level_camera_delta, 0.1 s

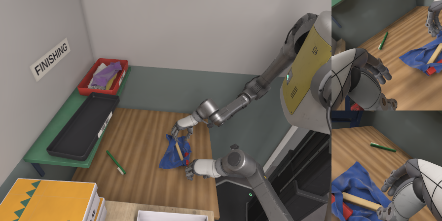R 118 795 668, -7 99 -8, -99 -7 -9, 32, tips 15 27 134, 25 74 135, 6 75 135, -11 75 131. L 175 749 432, -1 99 13, 98 3 -22, 40, tips 14 -23 134, 25 -79 135, 7 -79 135, -11 -79 131. Base. Camera 885, 3 66 75, 100 -4 0

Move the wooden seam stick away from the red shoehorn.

R494515485500492500499t500501500i500499500m500500500r500500500 L500500500t500500500m500501500 B500500500
